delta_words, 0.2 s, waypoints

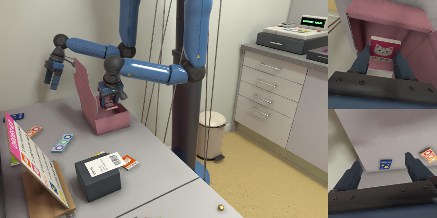R -576 477 1178, -33 91 -27, 63 0 -78, 94. L -244 488 991, -25 89 37, -85 -1 -53, 51. Base. Camera 608, 0 46 89, 100 0 0

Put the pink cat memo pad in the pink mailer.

R right 0 tipaway 0 L left 21 down 73 away 20 cw 3 tipright 1 close 5 B500500500
